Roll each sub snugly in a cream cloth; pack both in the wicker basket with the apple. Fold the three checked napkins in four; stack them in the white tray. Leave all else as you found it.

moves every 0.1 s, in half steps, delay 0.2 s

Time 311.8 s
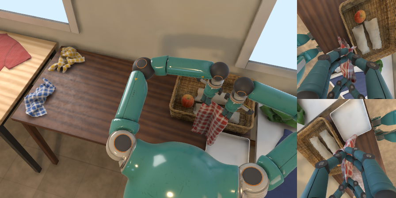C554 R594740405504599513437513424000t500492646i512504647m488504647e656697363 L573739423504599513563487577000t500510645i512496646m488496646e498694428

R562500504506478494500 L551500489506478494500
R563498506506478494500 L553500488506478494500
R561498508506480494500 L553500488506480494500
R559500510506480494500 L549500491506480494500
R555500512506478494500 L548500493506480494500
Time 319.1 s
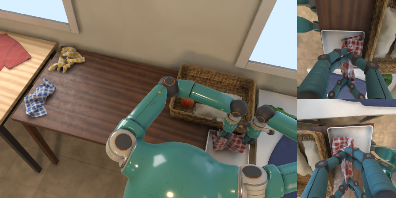C554 R621775392501600504473504404000t500492646i512504647m488504647e670708334 L595775399501600503527496596000t500510645i512496646m488496646e523713419

R494520479492500501500 L494522479493500502500
R494520479493500502500 L493520481493500502500
R495520478493500502500 L494520479493500502500
R495520478493500502500 L495520478493500502500
R494522479493500502500 L495522478493500502500
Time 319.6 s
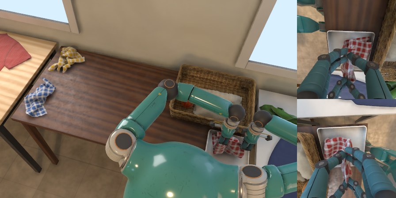C554 R619781386499600497473497404000t500492646i512504647m488504647e670710334 L593781393499600497527503596000t500510645i512496646m488496646e523717419

R494522479493500502500 L494520479493500502500
R495520478493500502500 L492520478493500502500
R495520478493500502500 L492520478493500502500
R494520479493500502500 L494520479493500502500
R494516482 L496518483493500502500
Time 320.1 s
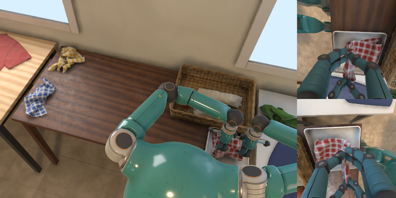C554 R618786380497599490473490404000t500492646i512504647m488504647e671712334 L591786387497600491527510596000t500510645i512496646m488496646e524722419

R497512487496500502500 L497512487
R499506494 L498506493
R498502499
hold
hold
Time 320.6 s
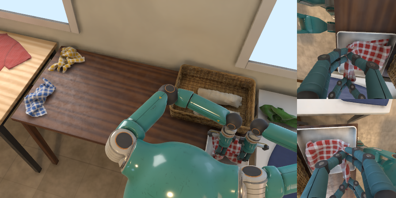C554 R617790376496599487473486405000t500492646i512504647m488504647e671714333 L590790383496599487527513595000t500510645i512496646m488496646e524725419

hold
hold
hold
L502498501
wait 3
R500494497 L498494499
R500486497 L498486496
R499478494 L498478493
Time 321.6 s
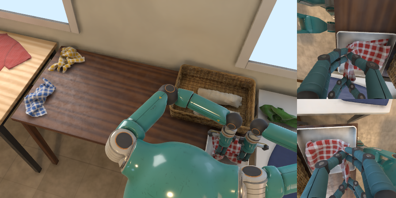C554 R617790376496599487473486405000t500492646i512504647m488504647e671714333 L590789383496599487527513595000t500510645i512496647m488496646e524725419

R499472492 L496472492
R498470490 L496470492
R498470490 L496470492
R498476493 L498476493
R498482496 L498482496
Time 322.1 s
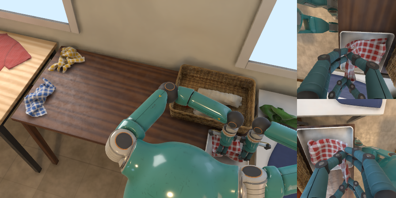C554 R616783374496599487473486405000t500492646i512504647m488504647e671711331 L590783381496599487527513595000t500510645i512496647m488496646e524722419

hold
hold
L500500500
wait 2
R499498492497500500500 L498498490496500502500
R496498483493500502500 L496498483493500502500
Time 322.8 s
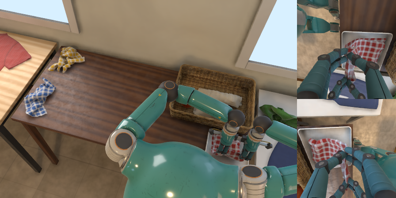C554 R616780373496599487473486405000t500492646i512504647m488504647e671708330 L589780380496599487527513595000t500510645i512496647m488496646e524720419

R494500482490500502500 L496500483490498502500
R496502486492500501500 L496504486490498502500
R499512494e500500503 L498514493
R500524500e501504506 L500524500500502500500
R502534504 L501532506
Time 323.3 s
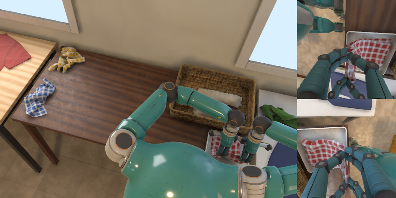C554 R615780370495598481473480406000t500492646i512504647m488504647e671709330 L589780377495598480526520594000t500510645i512496647m488496646e524722419

R502538507502500501500 L502538507501500498500
R502532510506500499500 L502532510504500498500
R502530510 L502530510506500499500
R502528510504500498500 L504528511506500499500
R504526511507500498500 L504528511504500498500
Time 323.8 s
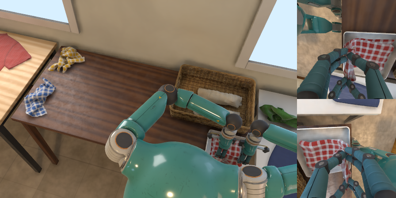C554 R615789371495598483473482405000t500492646i512504647m488504647e671712332 L589788379495598483527518595000t500510645i512496647m488496646e524725419

R504522511 L504522511505500497500
R502516507504500498500 L501516508
R501508506
L500502503
hold
